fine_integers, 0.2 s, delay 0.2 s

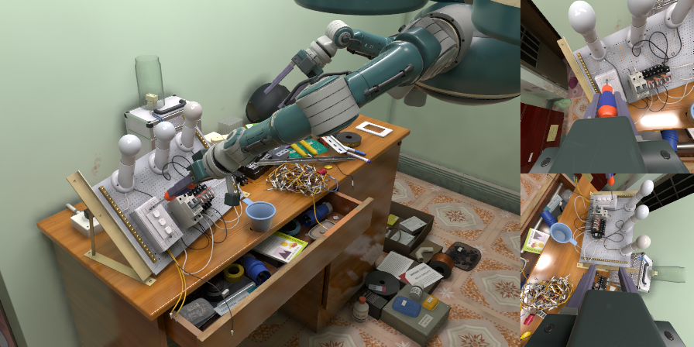R 439 96 431, 43 57 -69, 75 19 63, 42. L 408 467 333, 73 14 -67, -1 -98 -21, 25. Camera -317 1025 909, 56 -65 -51, -75 -66 0
43933,9602,43101,15521,23801,12050,4242,40756,46682,33282,-27051,1394,-11667,2526

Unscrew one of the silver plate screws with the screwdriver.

43971,9611,43107,15520,23804,12044,4242,41059,46717,33104,-26012,4368,-10940,0
